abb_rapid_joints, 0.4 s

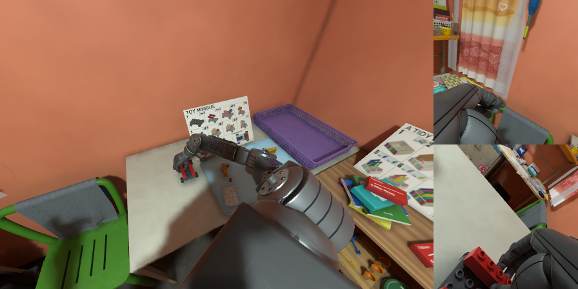R joints 27 45 -30 76 85 -60 -68, 540 -294 810, 13 1 -99, 41 91 6, 11, tips 13 26 104, 19 50 105, 5 50 105, -8 34 48, -18 34 43. L joints -23 67 56 128 89 -65 68, 427 345 1199, 35 -72 -60, -90 -43 -1, 81, tips 13 10 103, 18 -89 104, 3 -89 105, -11 -90 102, -24 -88 86. Torso joints 752. Base. Head -50 44. Camera 106 -62 1427, 47 -55 -69, -76 -65 0
T_ROB_R: MoveAbsJ [27.5,44.8,-30.4,75.6,84.7,-59.7,-68.3], vmax, fine, tool0;
T_ROB_R: g_MoveTo 11.1;
T_ROB_R: Set_thumb [12.6,26.1,104.2];
T_ROB_R: Set_index [19.5,49.7,105.3];
T_ROB_R: Set_middle [4.6,49.9,105.2];
T_ROB_R: Set_ring [-8.1,34.4,47.8];
T_ROB_R: Set_little [-18.0,34.2,43.2];
T_ROB_L: MoveAbsJ [-22.6,67.4,55.8,128.2,89.0,-65.0,67.9], vmax, fine, tool0;
T_ROB_L: g_MoveTo 80.6;
T_ROB_L: Set_thumb [12.6,10.3,103.3];
T_ROB_L: Set_index [17.8,-89.0,104.3];
T_ROB_L: Set_middle [3.3,-89.5,105.3];
T_ROB_L: Set_ring [-10.6,-90.1,102.1];
T_ROB_L: Set_little [-23.6,-87.9,85.8];
Set_torso [752.3];
Set_base [0.0,0.0,0.0];
Set_head [-49.7,43.6];

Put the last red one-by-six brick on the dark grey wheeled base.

T_ROB_R: MoveAbsJ [27.2,44.2,-30.2,74.3,85.3,-59.3,-69.8], vmax, fine, tool0;
T_ROB_R: g_MoveTo 0.0;
T_ROB_R: Set_thumb [13.5,37.4,100.7];
T_ROB_R: Set_index [18.5,43.4,103.2];
T_ROB_R: Set_middle [4.4,44.5,103.0];
T_ROB_R: Set_ring [-8.2,34.5,47.6];
T_ROB_R: Set_little [-17.3,33.3,43.7];
Set_base [0.0,0.1,0.0];
